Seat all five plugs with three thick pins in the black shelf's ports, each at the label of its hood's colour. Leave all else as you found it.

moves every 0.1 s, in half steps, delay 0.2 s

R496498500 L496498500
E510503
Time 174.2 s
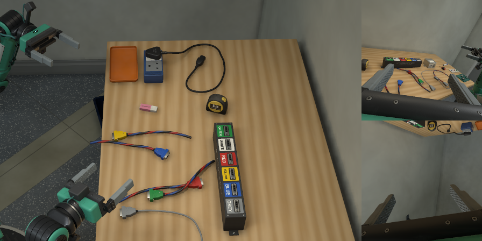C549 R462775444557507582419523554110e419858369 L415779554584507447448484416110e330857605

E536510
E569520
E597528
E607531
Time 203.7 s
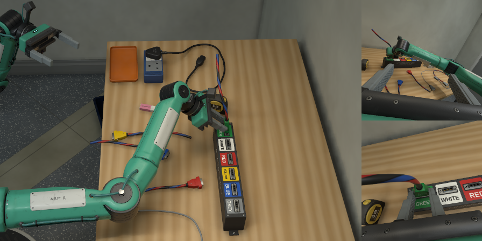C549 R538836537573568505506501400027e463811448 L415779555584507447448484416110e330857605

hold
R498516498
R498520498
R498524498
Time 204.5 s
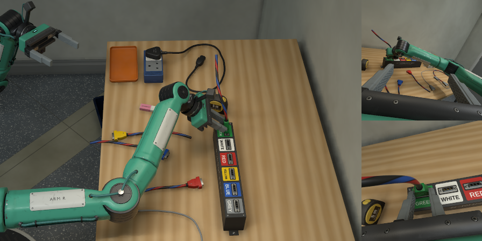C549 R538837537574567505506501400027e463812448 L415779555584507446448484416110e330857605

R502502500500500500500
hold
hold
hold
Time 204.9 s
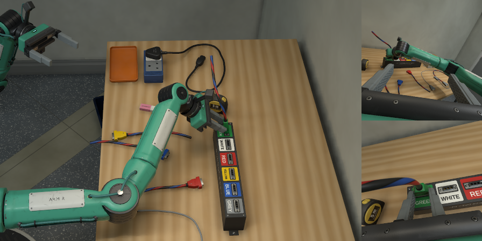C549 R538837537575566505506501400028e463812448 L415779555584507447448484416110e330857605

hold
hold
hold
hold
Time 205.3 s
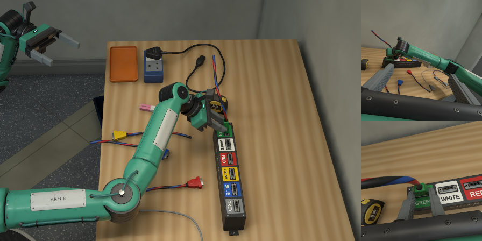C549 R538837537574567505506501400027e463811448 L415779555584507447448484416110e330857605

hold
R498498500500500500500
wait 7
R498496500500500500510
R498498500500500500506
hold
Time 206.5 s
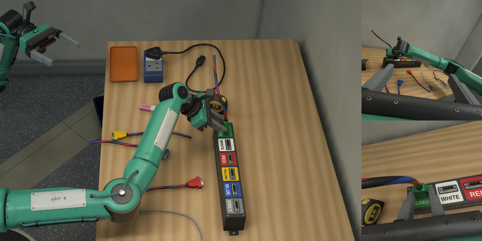C549 R538837537574567505506501400027e463811448 L415779555584507447448484416110e330857605

R500496498
R506492498
R510492498
R514494500
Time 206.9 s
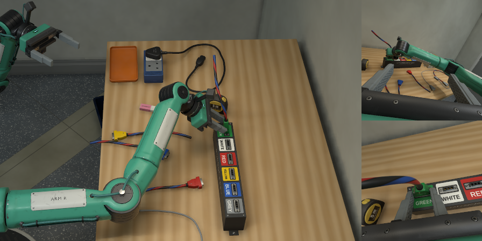C549 R538837537574567505506501400033e463811448 L415779555584507447448484416110e330857605

R512496500
hold
hold
R502500500502498498467
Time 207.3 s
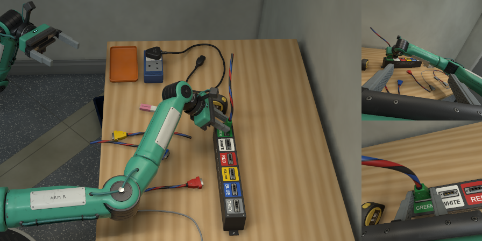C549 R540836537574567505506501400034e463810449 L415779555584507447448484416110e330857605

hold
R496500498500500500500
hold
hold
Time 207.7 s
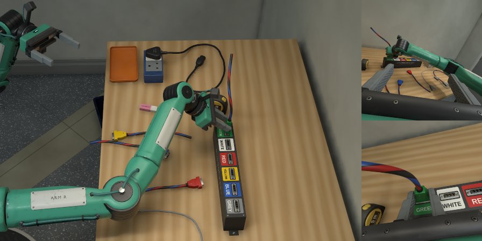C549 R541836537574567506506501400028e463811449 L415779555584507446448484416110e330857605

hold
hold
hold
R496500498500500500500
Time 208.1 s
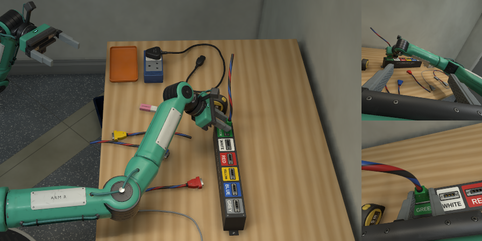C549 R541836537575566505506501400027e463811449 L415779555584507447448484416110e330857605

R496502498500500496500
R494504498500500492500
R496508498500500494500
R496512498
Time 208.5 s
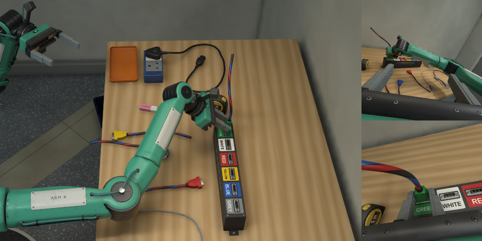C549 R541836537575565505506501400027e463811449 L415779555584507447448484416110e330857605

R498518498
R498522498
R498528498
R498532498
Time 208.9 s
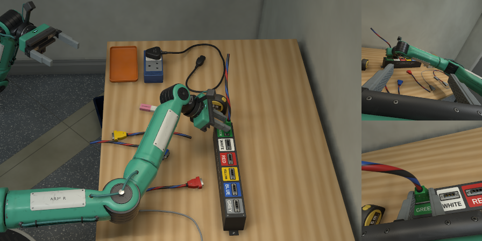C549 R541836537578562506506502400027e463812448 L415779555584507447448484416110e330857605

R498532498
R498536498
R498540498
R500546498
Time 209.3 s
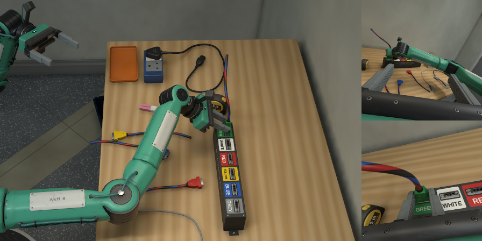C549 R541836537579561506506502400027e463812447 L415779555584507447448484416110e330857605

R500550498
R502502500500500502500
R504502500500500502500
hold
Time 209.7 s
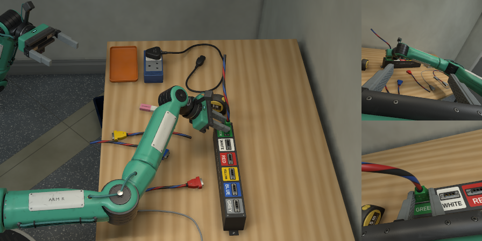C549 R541837537580559506506502400027e463813447 L414779554584507447448484416110e330857605

R502502500
hold
hold
hold
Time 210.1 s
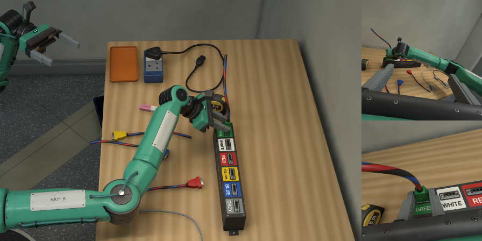C549 R541837537580560506506501400027e463812447 L415779555584507447448484416110e330857605

R502496500
R502492500
R502490500
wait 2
R502486500
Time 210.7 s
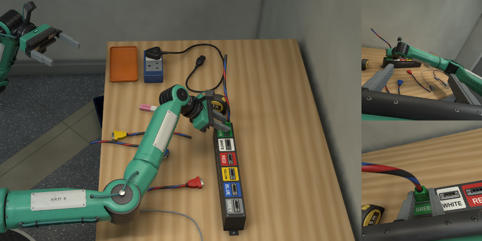C549 R541837537579561506506501400027e463812447 L415779555584507447448484416110e330857605

R502484500
R502482500
hold
hold
hold
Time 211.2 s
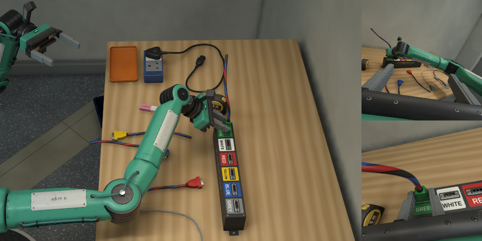C549 R541837537578562506506501400027e463811447 L415779555584507447448484416110e330857605

hold
R496496500500500500500
hold
L496500500
hold
R496496500500500500516
hold
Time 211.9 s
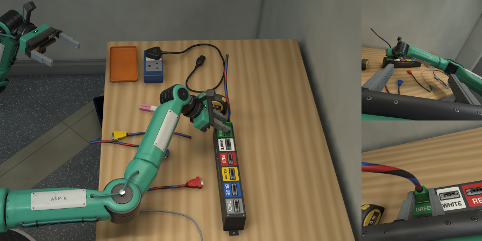C549 R541837537578562506506501400027e463811447 L415780555584507447448484416110e330857605

hold
R498498498
R490492498502500496500
R470480497502500494500
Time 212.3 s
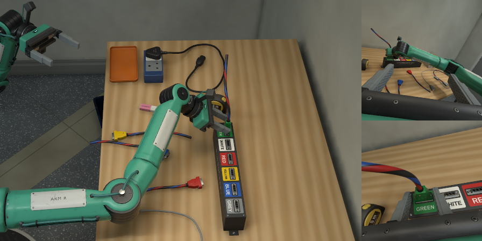C549 R540836537578562506506501400043e463811447 L415780555584507447448484416110e330857605

R446470488
R425470471502502504500
R420478447504504512523
R431488424507506522500
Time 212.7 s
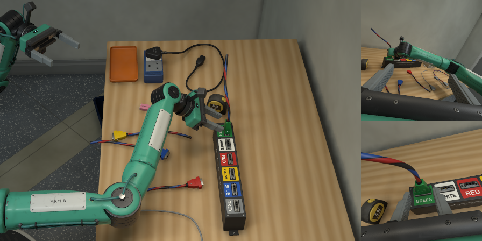C549 R533832536580560506506502400043e463811444 L415780555584507446448484416110e330857605

R449500406509506530500
R463508399509508534500
R471514399509508534500
R475522399511510534500
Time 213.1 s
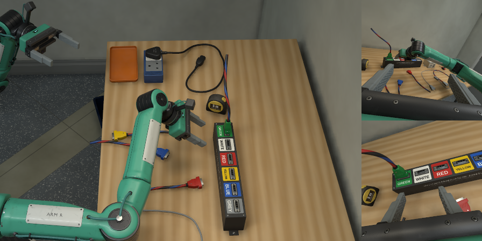C549 R520831519569572507502508400066e464810428 L415780555584507446448484416110e330857605

R479536407511510534500
R482554427509508532500
R486564453507506528500
R491558480507504522500
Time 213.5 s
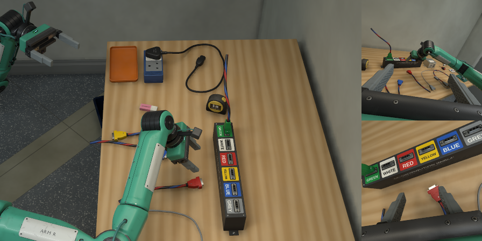C549 R515837500551586509492515401066e461812410 L415779554584507446448484416110e330857605

R494544496509516518500
R496520502522546515500
R496502502532574511500
R498496500538592511500
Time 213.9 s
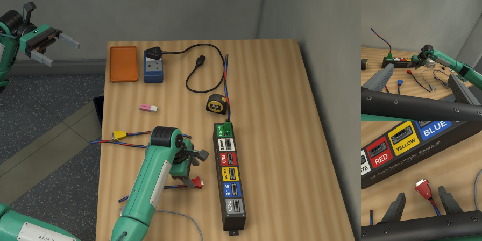C549 R514849496538592511480520404066e459816404 L415780555584507447448484416110e330857605

R498498500542600513500
R498498500544602513500
R498498500542602513500
R498496500542604513500
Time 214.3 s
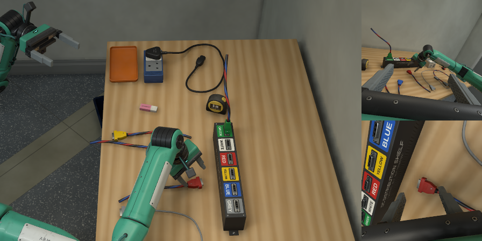C549 R514849496537592512424537447066e459819405 L415780555584507447448484416110e330857605

R498496500542604513500
R496496500544604511500
R496498500544602511500
R498498500544602513500
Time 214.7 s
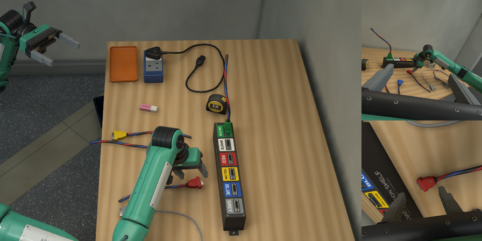C549 R514848496537592511409533525066e459823406 L415780555584507447448484416110e330857605

R498498500540598513500
R498498500536590511500
R496496500528568509500
R496496500514536504500
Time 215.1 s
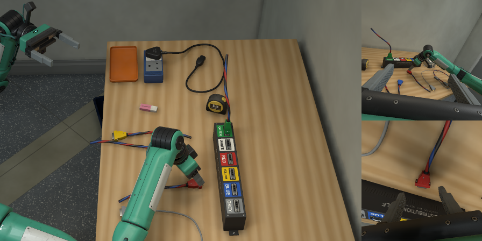C549 R514849496537592512450510586066e458827408 L415780555584507447448484416110e330857605

R498496500
hold
hold
R498506502500500500481
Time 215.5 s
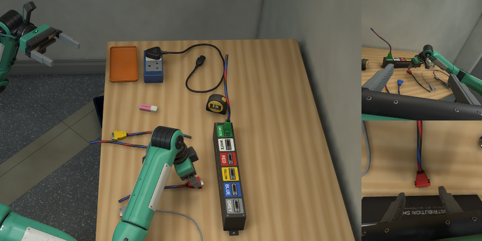C549 R514849496537592511471500596066e458829409 L415780555584507447448484416110e330857605

R498516504500502500500
R498528504500504500500
R496534504500506498500
R496534502
R498530500500502500500
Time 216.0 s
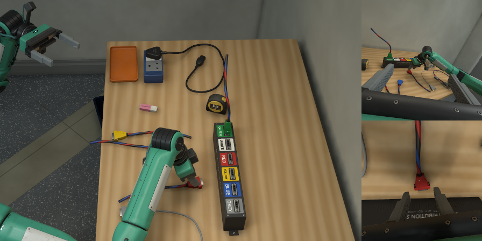C549 R514852496537592511472500596047e458830409 L415780555584507447448484416110e330857605

R498524500
R498518500
R498508500
hold
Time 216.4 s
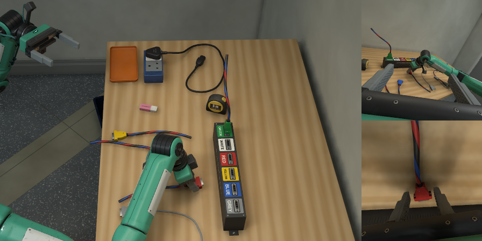C549 R514859496538592510475500597047e457833409 L415780555584507447448484416110e330857605

hold
R496496500500500500460
R496496500500500500460
R498496500500500500465
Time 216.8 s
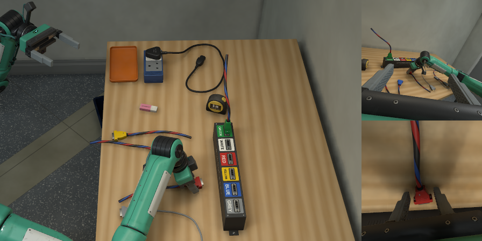C549 R514861496538592510475500597047e457833408 L415780555584507447448484416110e330857605

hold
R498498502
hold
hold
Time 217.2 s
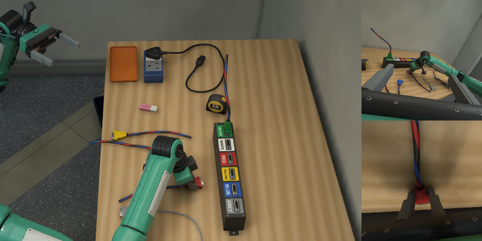C549 R514860496538592510475500597027e457833408 L415780555584507447448484416110e330857605

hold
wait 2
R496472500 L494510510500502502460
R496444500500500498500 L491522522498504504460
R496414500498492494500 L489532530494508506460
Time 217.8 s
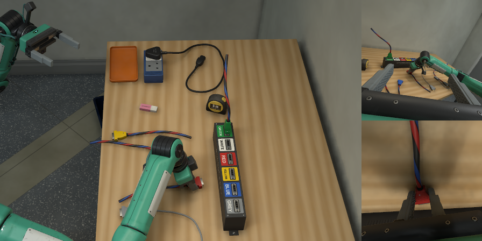C549 R514860496537592510475500597027e457833409 L415780555584507446448484416110e330857605

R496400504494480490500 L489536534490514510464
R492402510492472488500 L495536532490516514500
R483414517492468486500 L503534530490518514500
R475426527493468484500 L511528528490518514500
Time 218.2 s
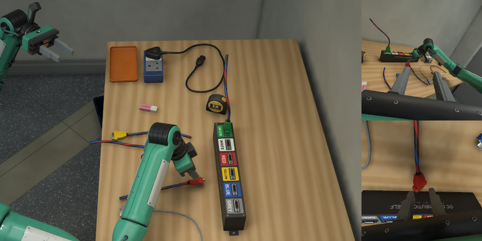C549 R514843497541590511466504594023e458828410 L414787561579509440443476421044e324861605

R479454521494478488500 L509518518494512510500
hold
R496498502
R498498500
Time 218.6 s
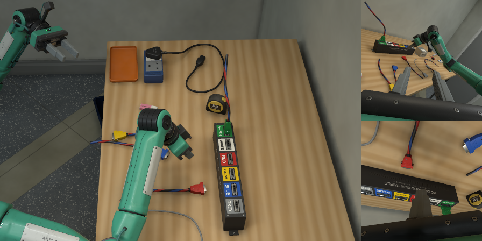C549 R510831501547587516450512586000e460822412 L416792566572512431438467429044e323862605

hold
R498498500500500500540
R500504496500502500540
R504516490502506502537
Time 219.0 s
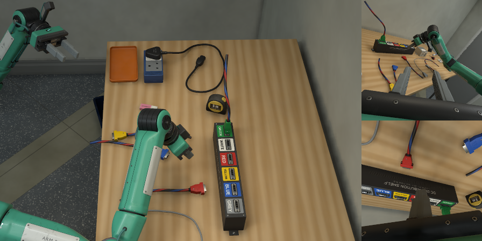C549 R510831501547587516450512586002e460822412 L416792566572512431438467429044e323862605

R509528482502512504500
R511534478504518506500
R511536478504522508500
R511538478504522508500
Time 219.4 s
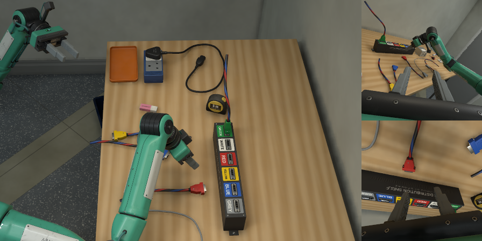C549 R512835499546588514455510589050e460823411 L416792565572512432438468429044e323862605

R509538480504522508500
R509538480504522508500
R507540484504524508500
R504540486504524508500
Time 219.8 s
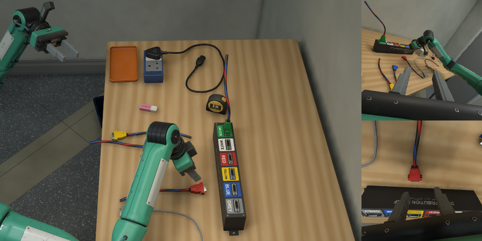C549 R514844495542590509469505595050e459826409 L416792565572512432438468429044e323862605

R502544490504518508500
R502548492504512506500
R500548494502508502500
R498538498
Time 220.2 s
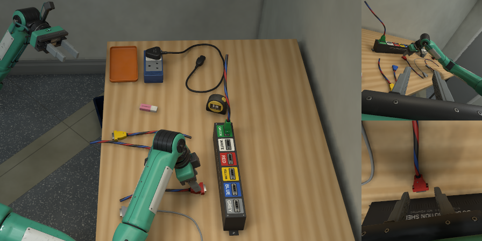C549 R516853492538592506484500599050e458830408 L416792566572512432438468429044e323862605

R498522500
R498506500
hold
R498498500500500500460
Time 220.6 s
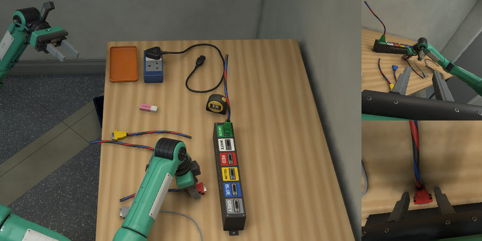C549 R516861491537593505486500599050e456833407 L416792565572512432438468429044e323862605

R498498502500500500460
R496496502500500500460
R496496500500500500472
hold
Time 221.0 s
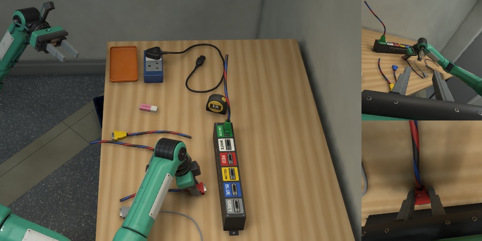C549 R516861492537593505486500599028e456833407 L416792565572512432438468429044e323862605

hold
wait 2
R498472500 L506502506500502500500
R498444500500498498500 L514506512498504502500
R498414502498490496500 L519510517496506506500
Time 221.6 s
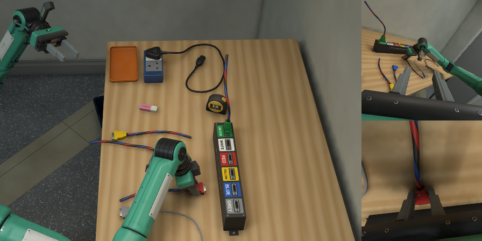C549 R516860491537593505486500599027e456833407 L416792566572512431438468429044e323862605

R496400504494482492500 L521510517494510508500
R496398512492474490500 L521510517494512510500
R493410524490470488500 L520510515492512510500
R489424538490468486500 L520510515492510510500
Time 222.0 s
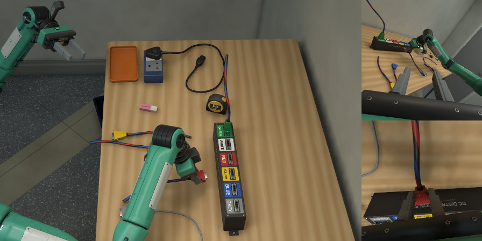C549 R516843492540591507477503597027e458827409 L421794569567513427435462434044e326860605

R486432550493466484500 L519510517494510510500
R482444561493466484500 L518510515494512510500
R480454569492466486500 L518510515494512510500
R477466577490466486500 L520508515494512510500
